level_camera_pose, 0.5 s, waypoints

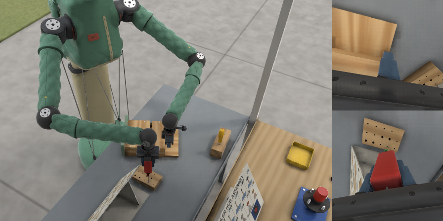R -68 1399 1001, -1 100 -1, 100 1 -2, 42. L 43 1510 1213, 0 100 0, -2 0 -100, 0. Base. Camera 1612, 1 71 71, 100 -2 0
R483850500499600499600501498042 L511877553500600500498500400000 B500500500

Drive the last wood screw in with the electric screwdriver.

R483851500499600499600501498032 L511878553500600501498501400000
